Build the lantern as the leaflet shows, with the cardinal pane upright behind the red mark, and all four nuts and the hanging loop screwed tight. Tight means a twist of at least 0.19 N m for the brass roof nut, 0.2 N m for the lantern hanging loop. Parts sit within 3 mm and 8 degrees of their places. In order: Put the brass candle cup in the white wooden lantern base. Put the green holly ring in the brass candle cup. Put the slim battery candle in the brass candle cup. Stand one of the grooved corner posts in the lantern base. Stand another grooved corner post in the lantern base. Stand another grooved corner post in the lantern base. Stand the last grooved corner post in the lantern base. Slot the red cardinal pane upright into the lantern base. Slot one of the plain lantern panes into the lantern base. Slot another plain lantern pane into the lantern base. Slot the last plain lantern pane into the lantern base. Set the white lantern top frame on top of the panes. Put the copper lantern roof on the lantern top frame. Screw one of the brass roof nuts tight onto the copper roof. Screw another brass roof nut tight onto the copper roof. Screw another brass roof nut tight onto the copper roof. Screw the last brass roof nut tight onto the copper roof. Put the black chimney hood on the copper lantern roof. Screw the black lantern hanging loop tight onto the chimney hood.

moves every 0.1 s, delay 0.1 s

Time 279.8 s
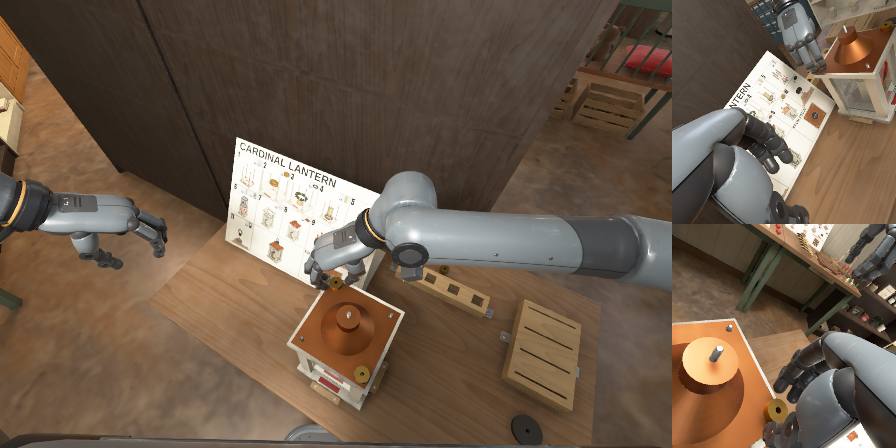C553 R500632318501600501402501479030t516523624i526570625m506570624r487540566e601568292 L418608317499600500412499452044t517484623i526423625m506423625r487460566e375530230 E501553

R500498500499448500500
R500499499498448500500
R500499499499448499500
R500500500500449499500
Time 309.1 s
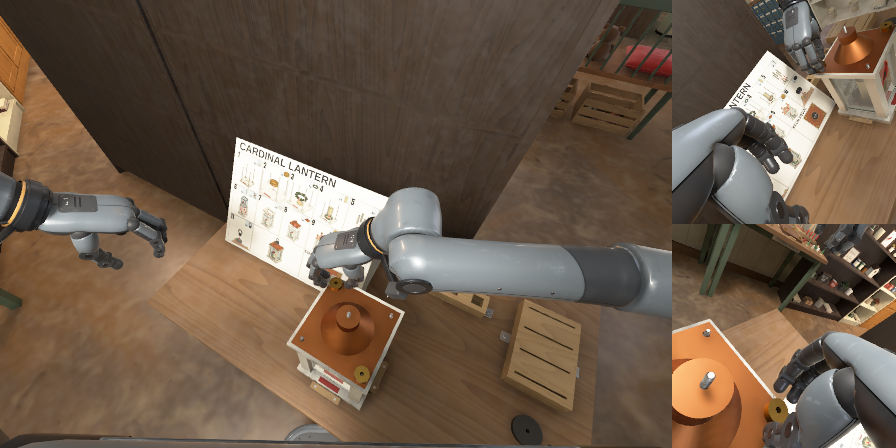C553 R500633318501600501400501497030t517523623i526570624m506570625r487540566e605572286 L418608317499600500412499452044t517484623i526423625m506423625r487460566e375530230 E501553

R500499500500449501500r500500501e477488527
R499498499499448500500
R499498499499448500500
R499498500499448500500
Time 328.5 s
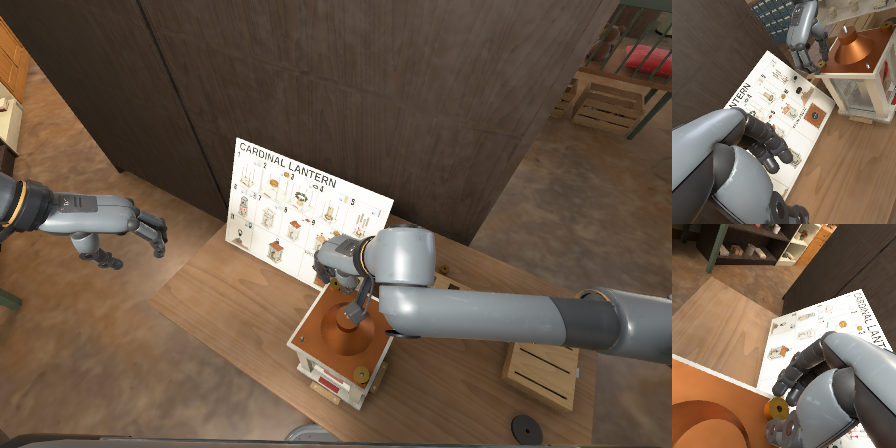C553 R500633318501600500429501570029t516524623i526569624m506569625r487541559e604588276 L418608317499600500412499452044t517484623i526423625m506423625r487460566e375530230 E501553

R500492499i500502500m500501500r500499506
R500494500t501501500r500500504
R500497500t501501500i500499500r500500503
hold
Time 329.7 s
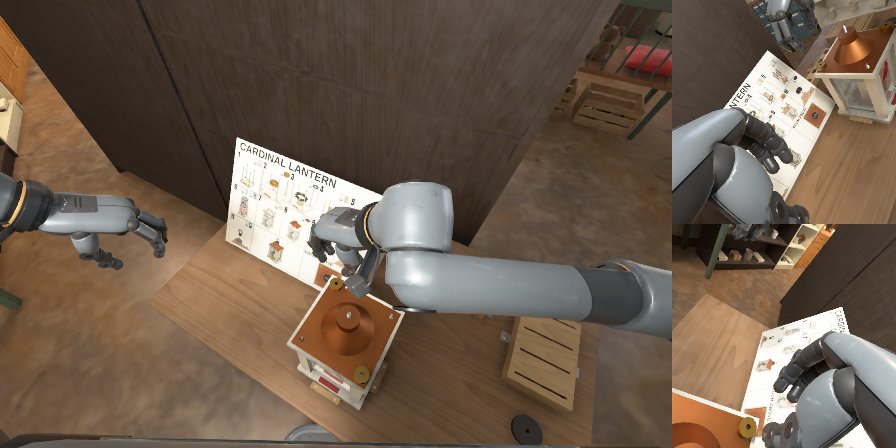C553 R500613317501600500428500570031t517523623i526570624m506570625r487540567e602588279 L418608317499600500412499452044t517484623i526423625m506423625r487460566e375530230 E501553

R501497500e494513495
hold
hold
B499500501
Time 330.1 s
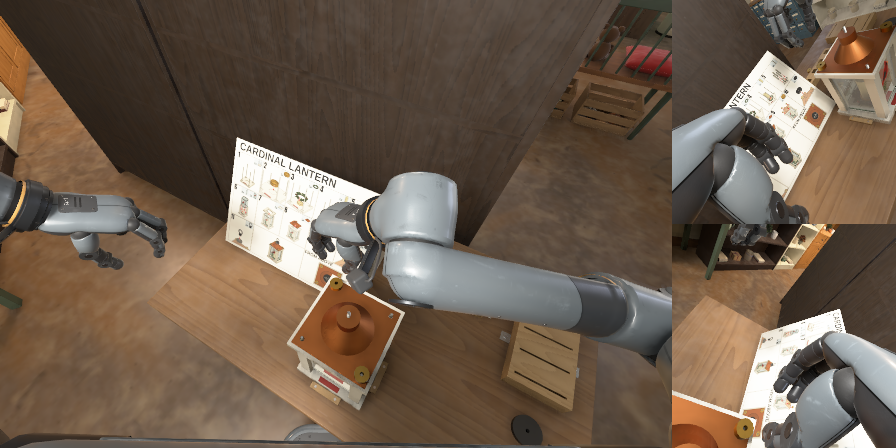C553 R500613318501600500429501570031t517523623i526570624m506570624r487540567e600591278 L418608317499600500412499452044t517484623i526423625m506423625r487460566e375530230 E501553

B490500511
B475499529
R499498495 B461498547
R497496490 L497497489 B454498554
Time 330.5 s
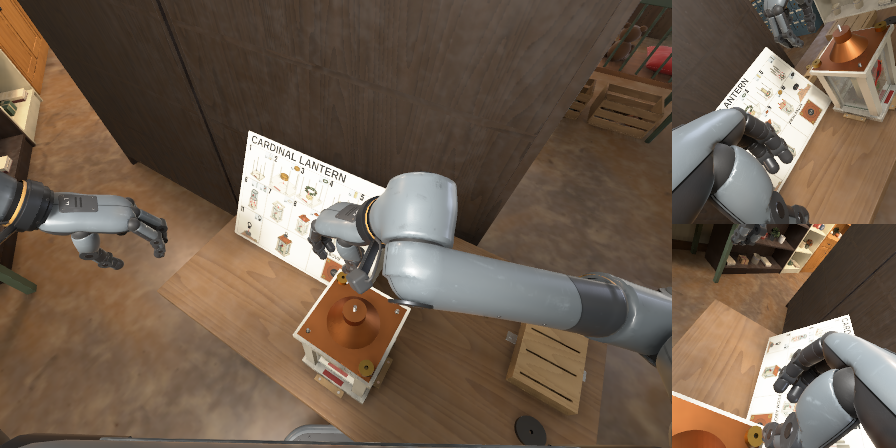C554 R500613317501600499429501570031t517523623i526570624m506570624r487540567e600591274 L418609316499600499412499452044t517484623i526423625m506423625r487460566e374530227 E501553

B454498551
B463499542
B478499524
L505502512 B493500500
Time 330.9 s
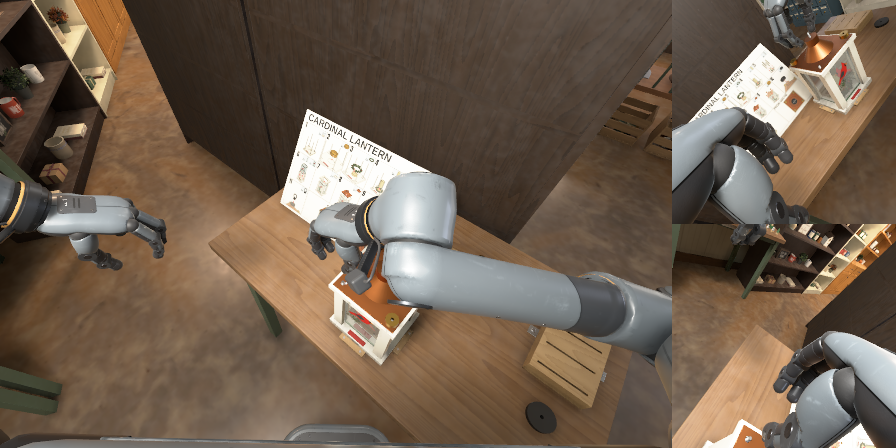C552 R500612319501600501429500570031t517523623i526570624m506570624r487540567e601591282 L418608318500600501412500452044t517484623i526423625m506423625r487460566e376531233 E501553

R504504512 L504503513 B501500477
B502500460
R501500500e498508495 L501500501 B501500450
Re497509494 B500500448
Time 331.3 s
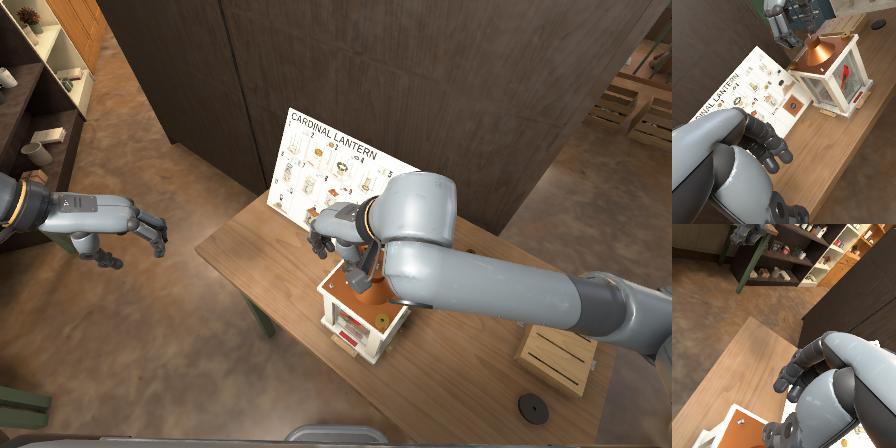C553 R500613317501600499429501570031t517523623i526570624m506570624r487540567e600592275 L418609317499600500412499452044t517484623i526423625m506423625r487460566e375530228 E501553

B500500455
B500500472
hold
Re504492505 L497502502
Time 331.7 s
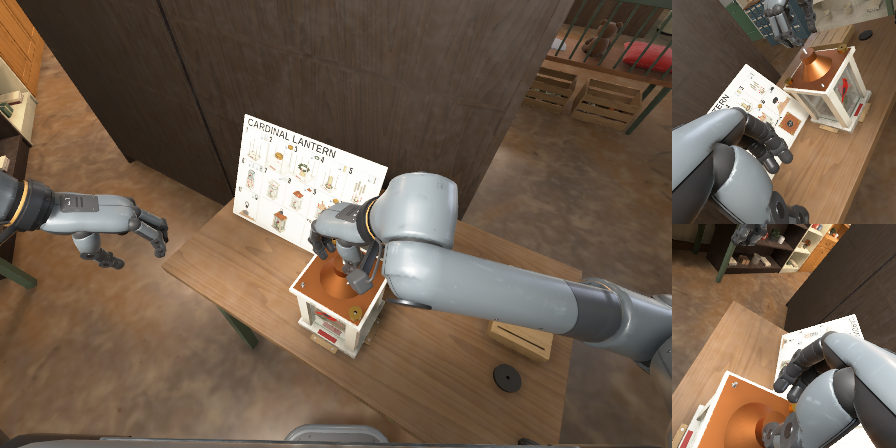C553 R500613318501600500429500570031t517523623i526570624m506570624r487540567e598593276 L418608318499600500412499452044t517484623i526423625m506423625r487460566e374530230 E501553

R497500500
hold
hold
hold
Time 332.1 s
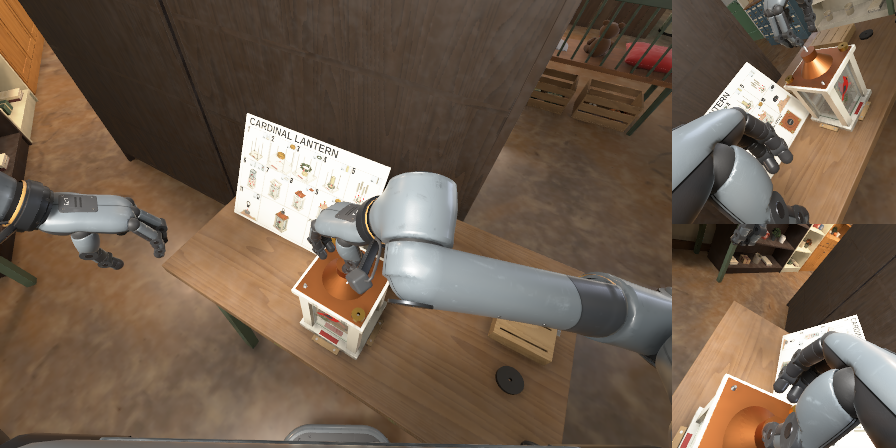C553 R500612318501600500429501570031t517523623i526570624m506570624r487540567e601591278 L418608318499600500412500452044t517484623i526423625m506423625r487460566e375530230 E501553

hold
hold
hold
hold
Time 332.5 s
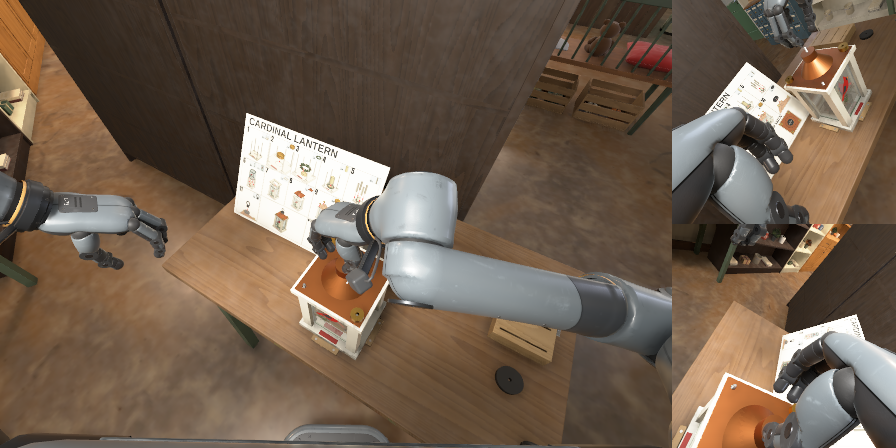C553 R500613318501600500429501570031t517523623i526570624m506570624r487540567e600591277 L418608317499600500412499452044t517484623i526423625m506423625r487460566e375530229 E501553

E494501
E474505
E445510
E421515
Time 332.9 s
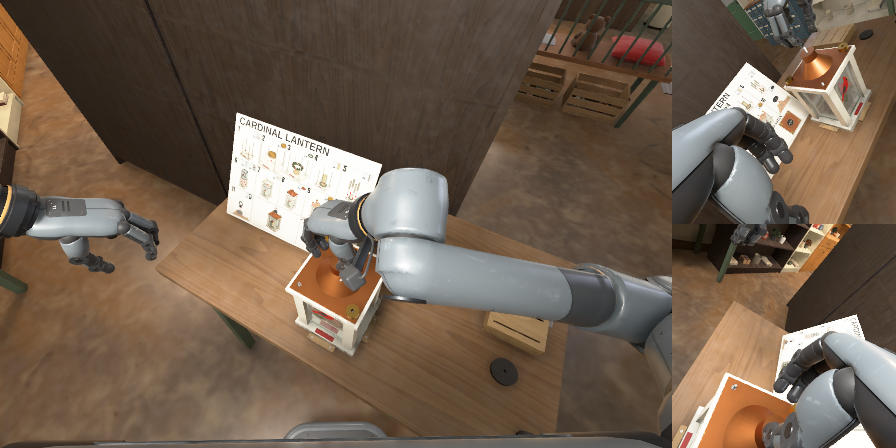C554 R492612318501600500422501563031t517523623i526570624m506570624r487540567e595591287 L410608310499600500417499444044t517484623i526423625m506423625r487460566e375530219 E496554

E416516
E433513
hold
hold
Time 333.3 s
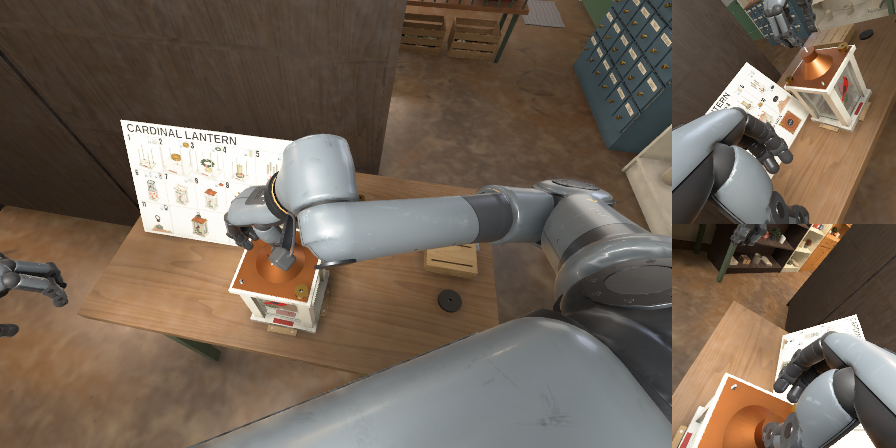C557 R467611313501600500407501537031t517523623i526570624m506570624r487540567e575590315 L391607281499600500438499422044t517484623i526423625m506423625r487460566e385529183 E478557

hold
hold
hold
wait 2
R505500510t500494500i501507500m500506500
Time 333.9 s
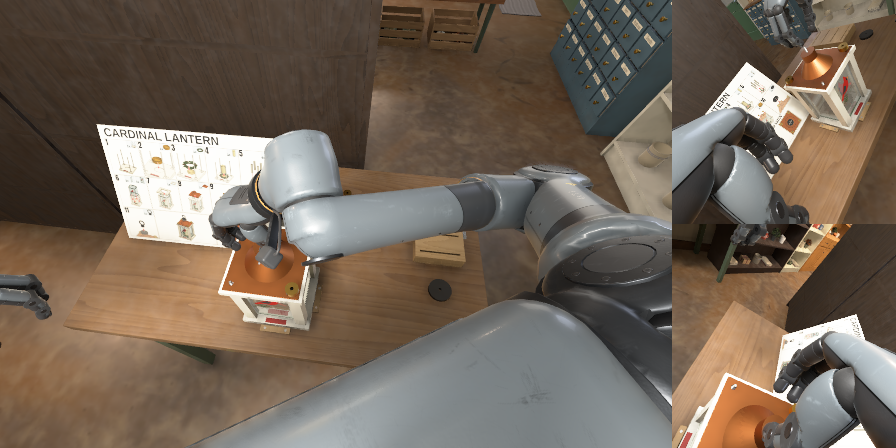C558 R465611312501600500406501535031t517523623i526570624m506570624r487540567e573590316 L390607278499600500439499421044t517484623i526423625m506423625r487460566e386529181 E477557

R511502522t500492500i501509500m500508500
R518510534
R523519543m500504500
R526524548
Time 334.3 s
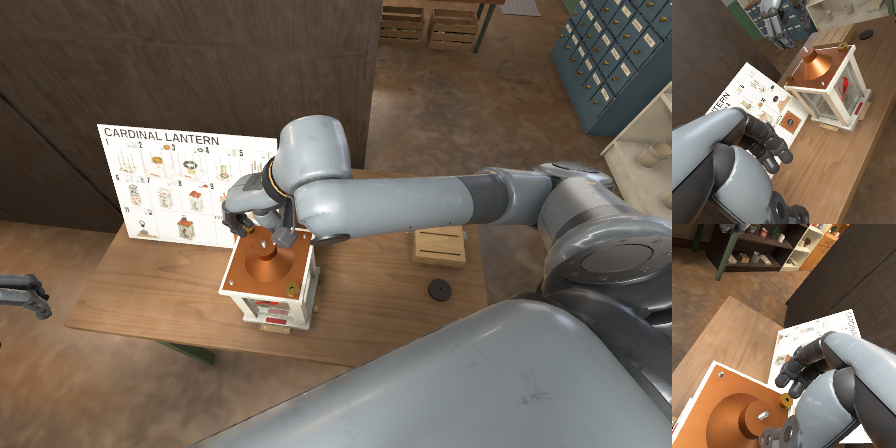C558 R471614323501600500406501535046t517516623i526578624m506578625r487540567e583586313 L390607279499600500439500421044t517484623i526423625m506423625r487460566e386529181 E477557

R526526550500499500500
R526527550
R525529549
R524532547
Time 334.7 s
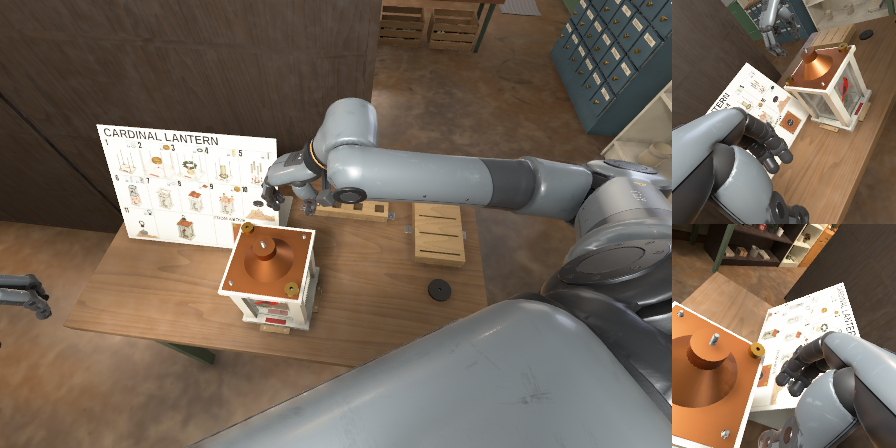C558 R482625345501600500406501534047t517515623i526579624m506579625r487540567e590581310 L390607278499600500439499421044t517484623i526423625m506423625r487460566e386529181 E477557

R524535545
R523538544
R522540542
R521541541
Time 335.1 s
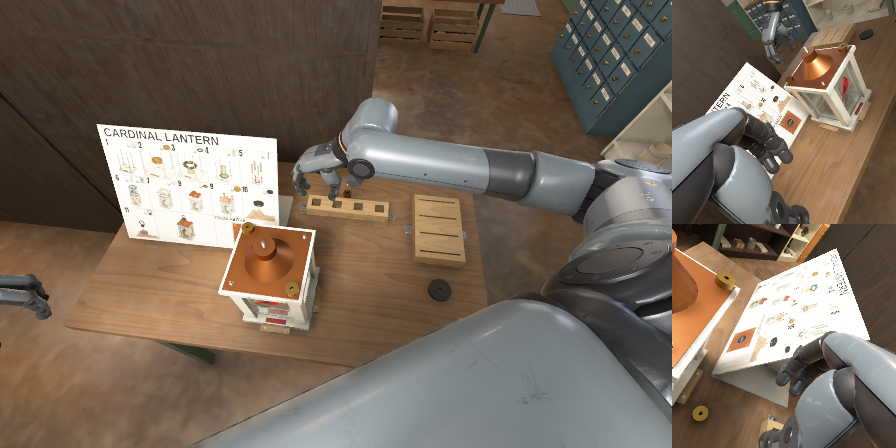C558 R493641364501600500406501534047t517515623i526579624m506579625r487540567e589582310 L390607278499600500439499421044t517484623i526423625m506423625r487460566e386529181 E477557

R521542540
R521543540501499500500
R520542539
R519540537
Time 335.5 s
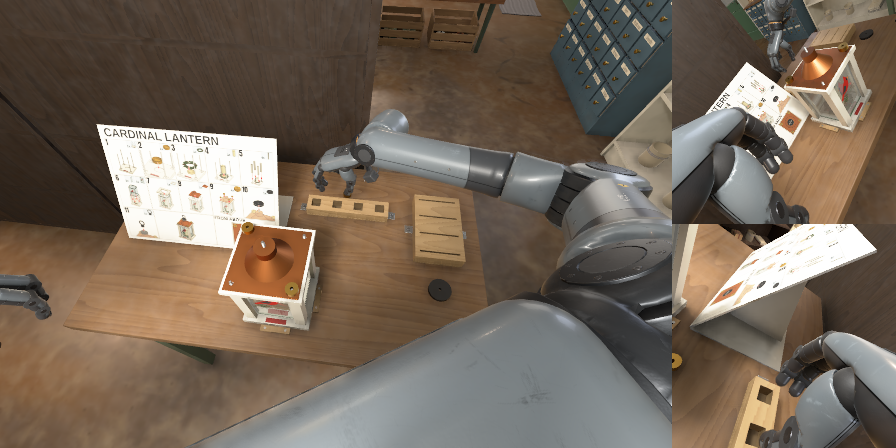C558 R502660382501600500406501533047t517515623i526579624m506579625r487540567e581586314 L390607278499600500439499421044t517484623i526423625m506423625r487460566e386529181 E477557

R517537533
R512529523
R507521513
R504511506
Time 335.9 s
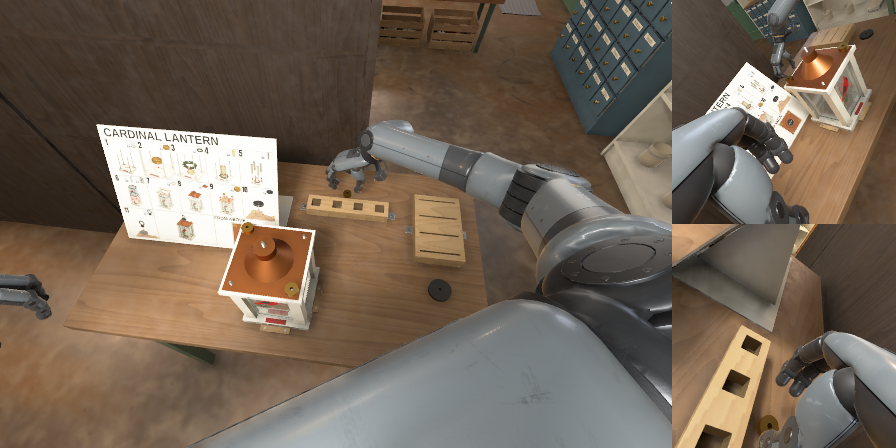C558 R509674393500600500406500533047t517515623i526579624m506579625r487540567e569591317 L390607278499600500439499421044t517484623i526423625m506423625r487460566e386529181 E477557

hold
hold
R500500500500500500500
hold
